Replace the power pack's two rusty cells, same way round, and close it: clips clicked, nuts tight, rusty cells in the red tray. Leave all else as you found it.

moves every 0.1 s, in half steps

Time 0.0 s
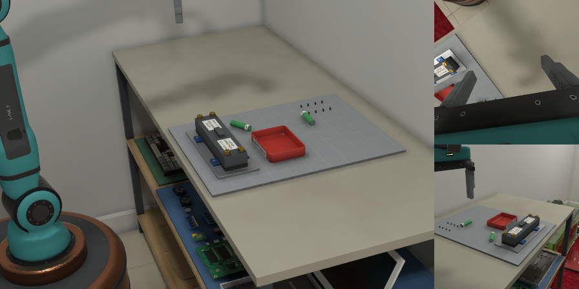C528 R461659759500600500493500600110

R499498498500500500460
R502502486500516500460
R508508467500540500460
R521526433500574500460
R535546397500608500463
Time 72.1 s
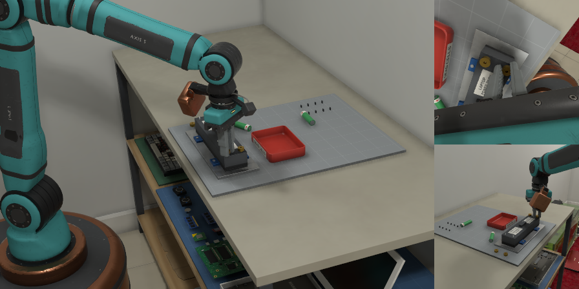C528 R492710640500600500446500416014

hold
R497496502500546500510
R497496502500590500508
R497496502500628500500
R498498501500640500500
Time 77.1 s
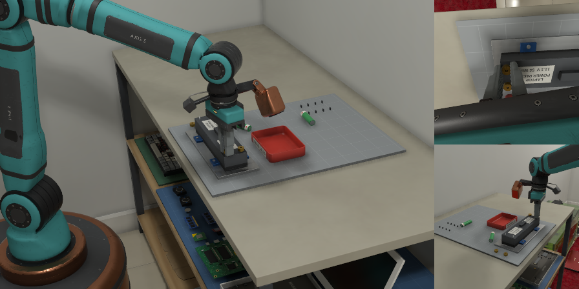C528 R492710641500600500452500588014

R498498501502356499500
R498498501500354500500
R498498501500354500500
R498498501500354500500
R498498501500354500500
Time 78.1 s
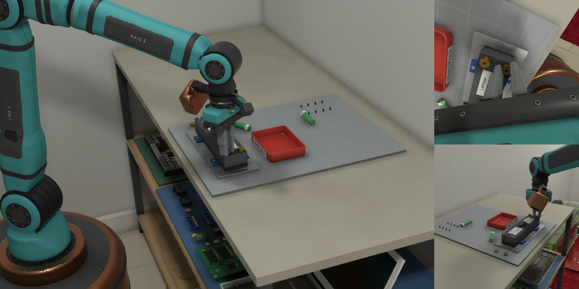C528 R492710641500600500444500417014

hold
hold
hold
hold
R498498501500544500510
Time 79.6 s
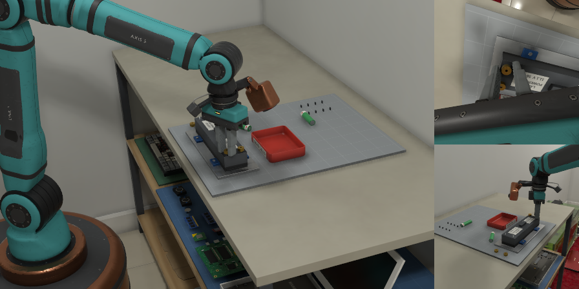C528 R492710641500600501434499575022

R498498501497646500500
R498498501498646501500
R498496501500646500500
R498496501500644500500
R498496501499644498500
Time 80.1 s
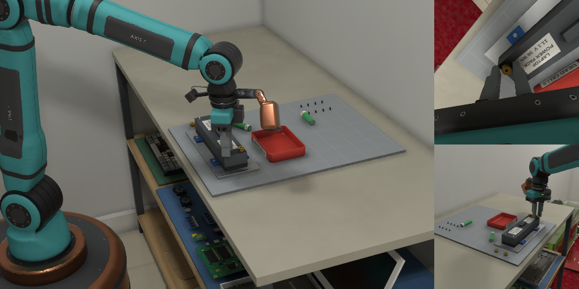C528 R492710641500600501528499596022

R498498501498644501500
R498498501498646501500
R498498501498646501500
R498498501498646501500
R497496502500646500500
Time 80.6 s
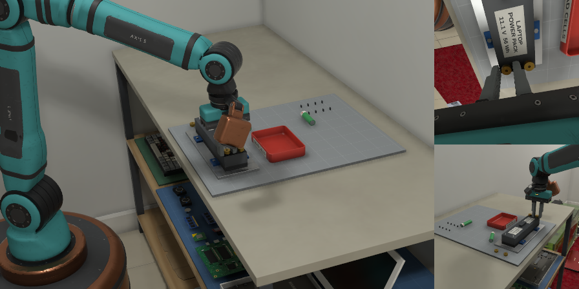C528 R492710641500600500596500526022

R498496501500644500500
R498496501500644500500
R498498501498644501500
R498498501498646501500
R498498501500646500500
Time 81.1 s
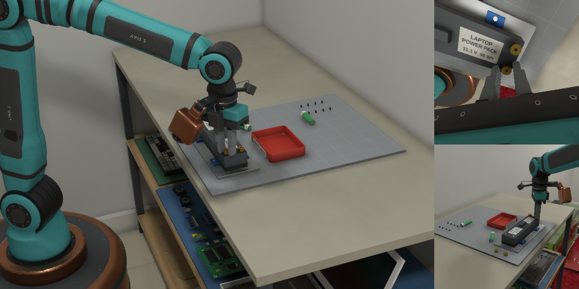C528 R492710641500600500574500432022

R498498501500646500500
R498498501500644500500
R498498501501604502478
R498498501500520500500
R498496501500436500500
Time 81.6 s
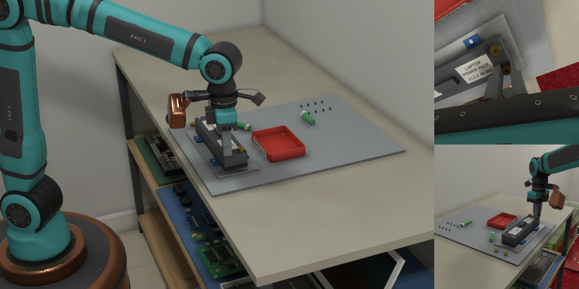C528 R492710641500600500516500401014

R498496501500382500500
R498496501500360500500
R498496501500356500500
R498496501500354500500
R498496501500354500500
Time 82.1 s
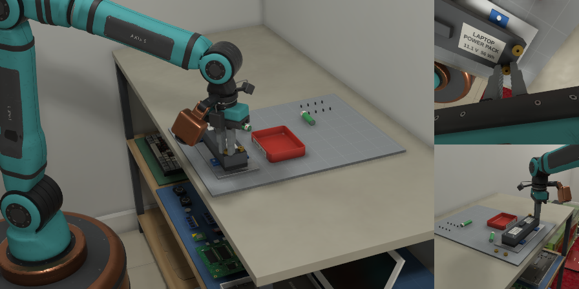C528 R492710641500600500590500456014

R498496501502354499500
R498496501502356499500
R498496501502356499500
R498496501500356500500
R498496501499354498500
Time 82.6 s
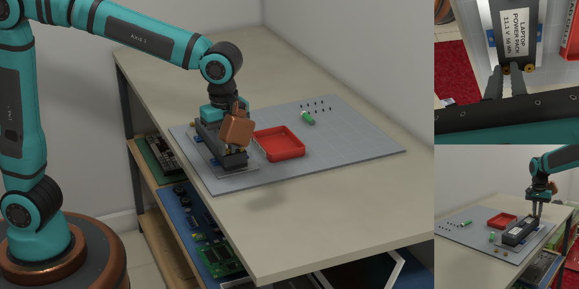C528 R492710641500600500585500553014

R498496501500354497500
R498496501502354499500
R498496501502354499500
R498496501502354499500
R498496501502356499500
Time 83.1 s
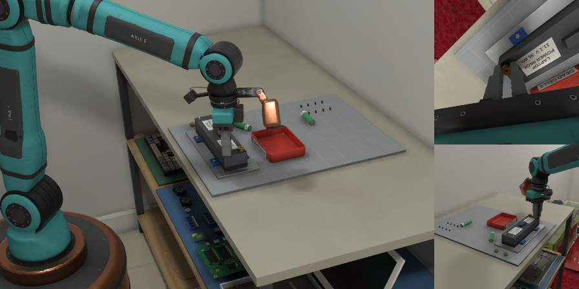C528 R492710641500600500510500600014

R498496501502356499500
R498496501502356499500
R498496501502354499500
R498496501502354499500
R498496501502354499500
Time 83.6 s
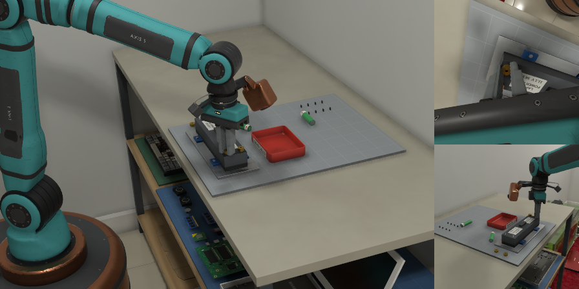C528 R492710641500600500415500553014

R498496501500354500500
R498496501500354500500
R498496501500354500500
R498496501500356500500
R498496501500356500500
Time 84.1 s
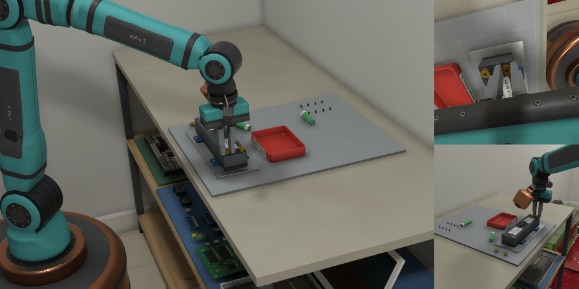C528 R492710641500600500410500456014

R498496501500358500500
R498496501500390500500
R498496501500434500500
hold
hold
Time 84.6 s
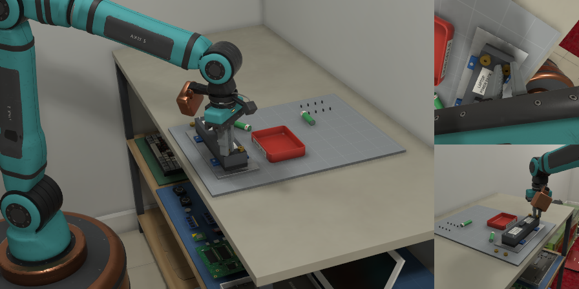C528 R492710641500600500450500414014

hold
hold
R498496501500546500510
R498496501500590500508
R498498501498628501500
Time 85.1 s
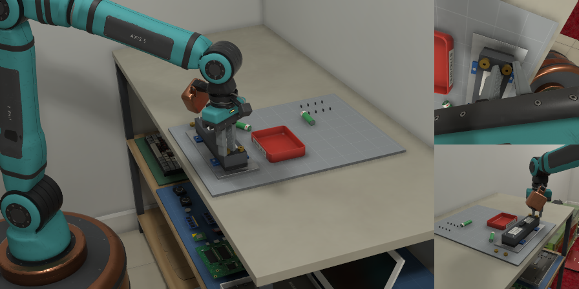C528 R492710641500600500428500430022

R498498501498640501500
R498498501500644500500
R497498502500646500500
R497498502500646500500
R497498502500646500500
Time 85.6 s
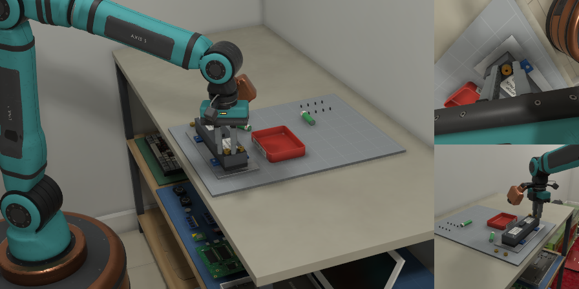C528 R492710641499600500403499523022

R498498501499646498500
R498498501499646498500
R498498501499646498500
R498496501500644500500
R498496501500644500500
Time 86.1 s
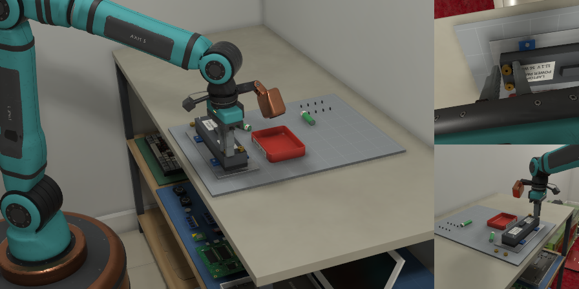C528 R492710641500600500459500591022

R498496501500646500500
R498498501498646501500
R498498501498646501500
R498498501498644501500
R498498501498646501500
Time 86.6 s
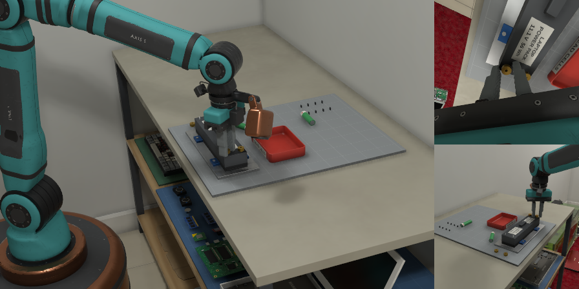C528 R492710641500600501564500577022

R497498502498646501500
R497498502498646501500
R498496501500644500500
R498496501500644500500
R498496501500646500500
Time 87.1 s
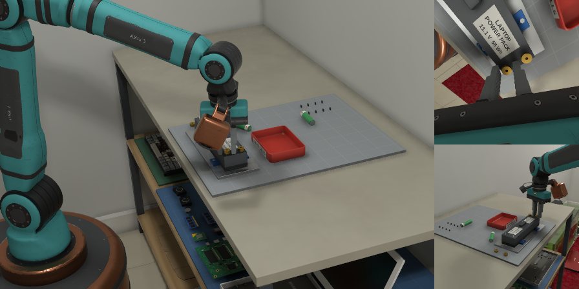C528 R492710641500600501599500486022

R498498501498646501500
R498498501498646501500
R498498501498644501500
R498498501500644500500
R498498501500646500500
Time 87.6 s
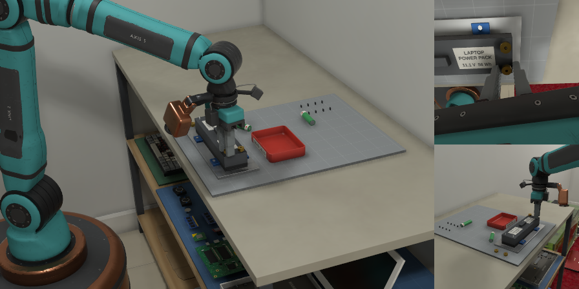C528 R492710641500600500541500409022

R498496501500606500478
R498496501500520500500
R498496501500436500500
R498496501500380500500
R498496501500360500500
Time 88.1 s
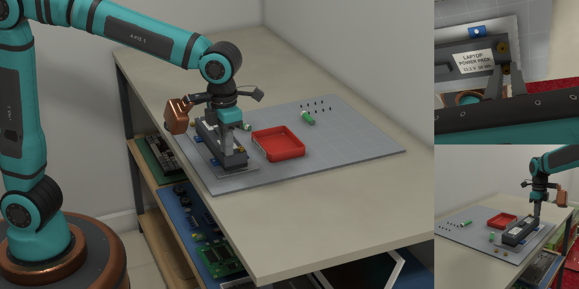C528 R492710641500600500548500412014

R498496501500356500500
R498496501500356500500
R498496501500356500500
R498496501500354500500
R498496501500354500500
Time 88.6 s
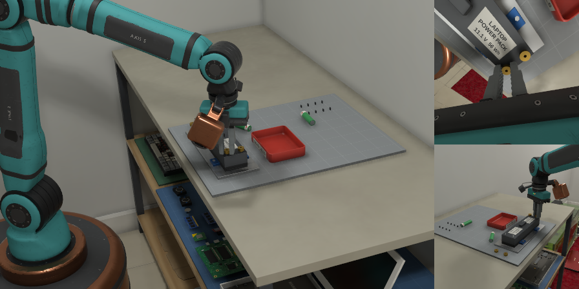C528 R492710641500600500600500494014

R498496501500354500500
R498496501502354499500
R498496501502354499500
R498496501502354499500
R498496501500356500500
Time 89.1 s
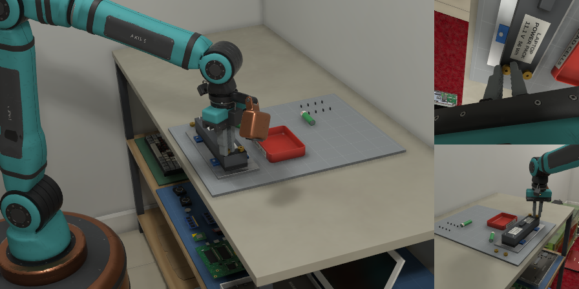C528 R492710641500600500557500582014

R498496501500356500500
R498496501502356499500
R498496501502354499500
R498496501502354499500
R498496501500354500500
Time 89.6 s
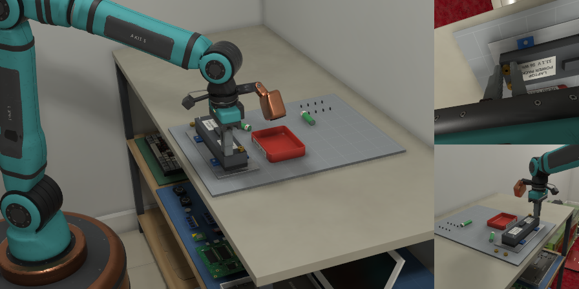C528 R492710641500600500470500596014

R498496501500354500500
R498496501500354500500
R498496501502354499500
R498496501500356500500
R498496501500356500500
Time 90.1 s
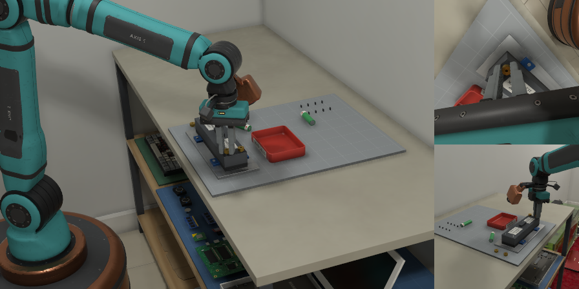C528 R492710641500600500401500515014

R498496501500356500500
R498496501500354500500
R498496501500354500500
R498496501500358500500
R498496501500392500500
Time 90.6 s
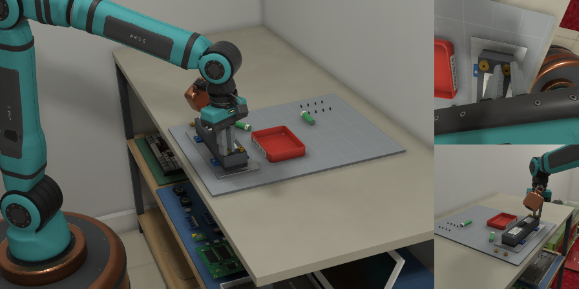C528 R492710641500600500434500425014

R498496501500436500500
hold
R498496501500492500500
hold
hold
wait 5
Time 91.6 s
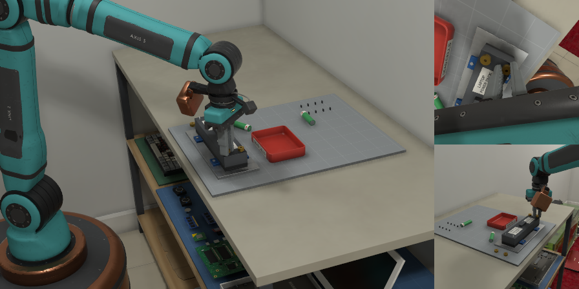C528 R492710641500600500449500414014

R498496501500544500510
R498496501500590500508
R498496501500628500500
R497496502500642500500
R497496502500644500500
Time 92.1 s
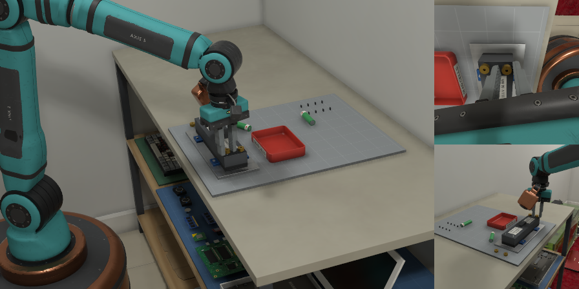C528 R492710641500600500411500455022

R497498502500646500500
R498498501500646500500
R498498501500646500500
R498498501500646500500
R498498501500646500500
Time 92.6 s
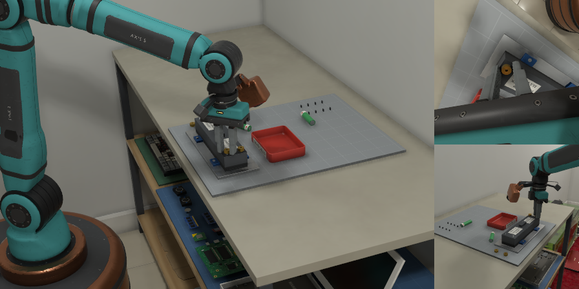C528 R492709641500600500410500543022

R498498501500646500500
R498496501499646498500
R498496501497646500500
R497496502498646501500
R498498501500646500500
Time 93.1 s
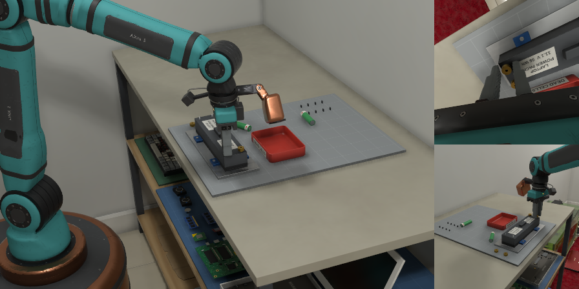C528 R492709641500600500490500599022

R498498501500644500500
R498498501500644500500
R498498501498646501500
R498498501498646501500
R498498501498620501478
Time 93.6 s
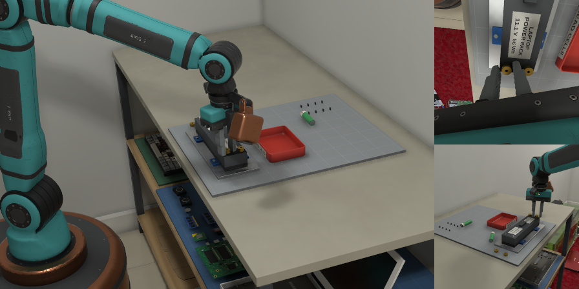C528 R492710641500600501585500553022

R498496501500538500500
R498496501500452500500
R498496501500388500500
R498496501500362500500
R498496501500354500500
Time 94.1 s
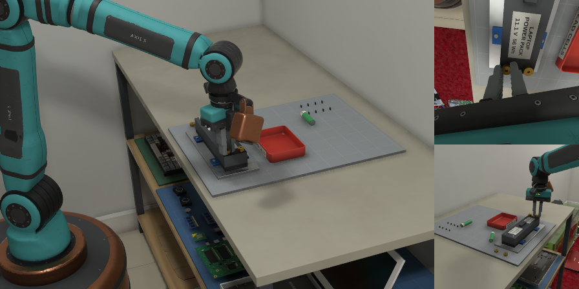C528 R492710641500600500572500569014

R500494503499354498500
R500494503502354499500
R500494503502354499500
R498494501502354499500
R498494501502354499500
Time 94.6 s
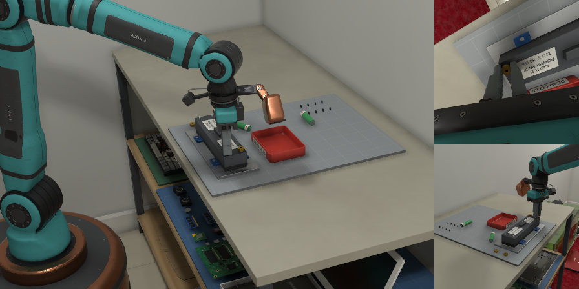C528 R492710641500600500479500598014

R498494501502354499500
R498494501502354499500
R498494504502354499500
R498492504502354499500
R498492504500354500500
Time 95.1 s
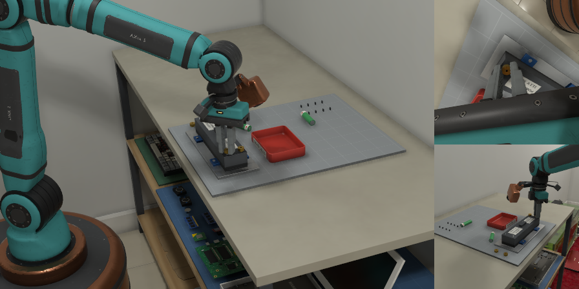C528 R492710641500600500410500543014

R498492504500354500500
R498492501501354502500
R498494501501354502500
R498498501501354502500
R498498501500374500500
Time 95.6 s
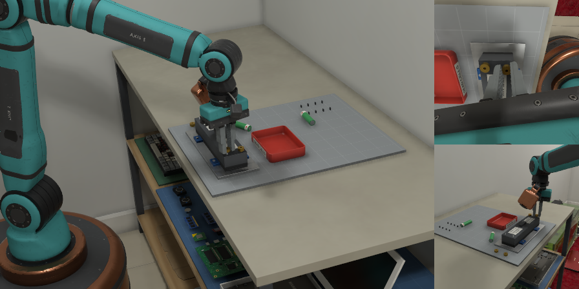C528 R492709641500600500422500437014

R497496502500418500500
R498496501500460500500
hold
R498498501
hold
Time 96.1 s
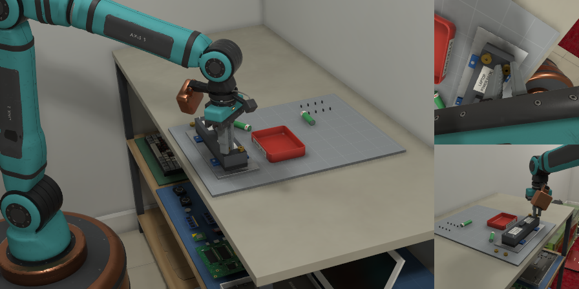C528 R492709641500600500450500414014

hold
R498494501500508500500
R498488501500520500500
R498482501500552500500
R499476498500588500500
R503480490500618500500
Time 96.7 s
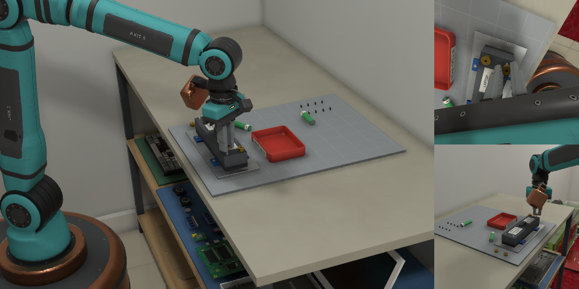C528 R492707641500600501437500423014

R506486481500634500500
R510496466500638500500
R514506454500640500500
R516518447498642501500
R518532446498642501500
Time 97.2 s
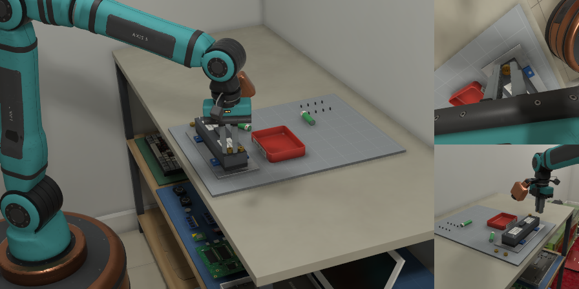C528 R494707634500600501401500514014

R515544452497644500500
R512552462497642500500
R508556477497642500500
R504552488499642498500
R499544496499642498500
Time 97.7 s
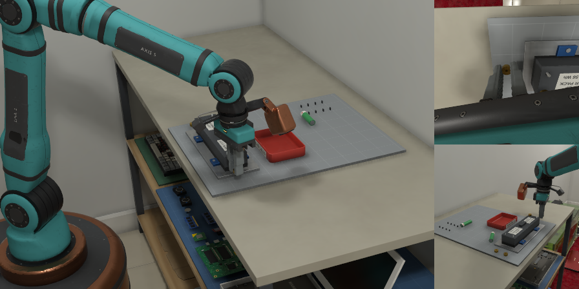C528 R497717626500600501458499591014

R497532500499638498500
R498522501500616500500
R498516501498586501500
R498510501498550501500
hold
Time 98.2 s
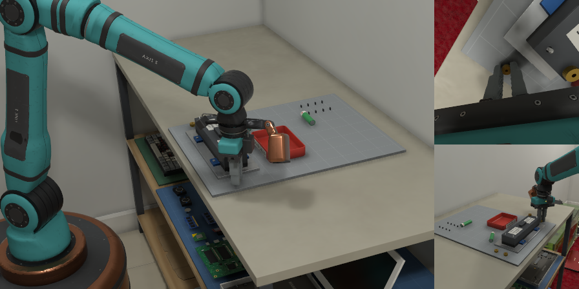C528 R497722626500600500531500595014

hold
hold
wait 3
R497498502500502500500
hold
hold
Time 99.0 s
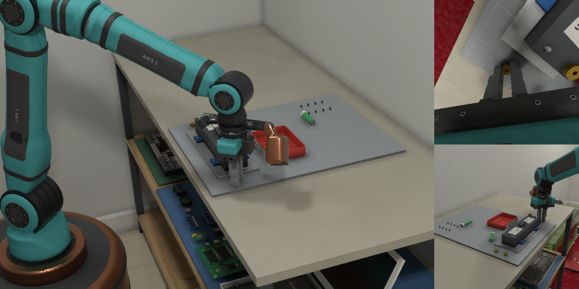C528 R497723626500600500535500594014

hold
R498500501500500500510
R498498501500500500509
hold
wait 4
R500490503500508500500
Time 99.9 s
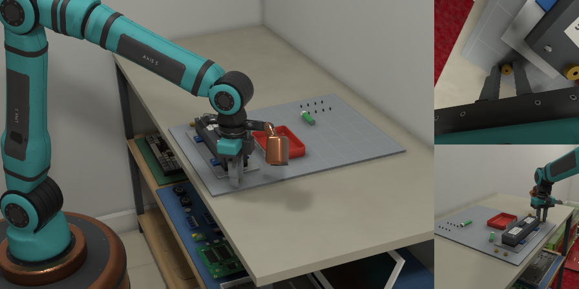C528 R497723626500600500535500594023

R500482503500522500500
R500466503500560500500
R498450504500598500500
R500436510499628498500
R501428519500640500500
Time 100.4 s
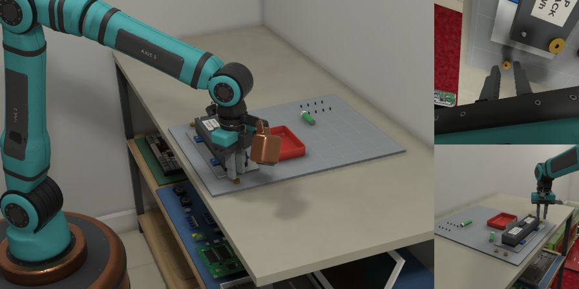C528 R497716626500600501572500570023

R504434534498642501500
R508442549500640500500
R510456562498636501500
R510472566500636500500
R509484565500636500500
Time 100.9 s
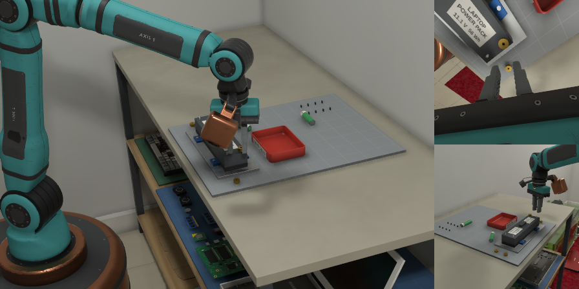C528 R498706635500600500598500480023

R509496555500638500500
R506504543501640502500
R504514529501644502500
R500520514501644502500
R500522507500624500500
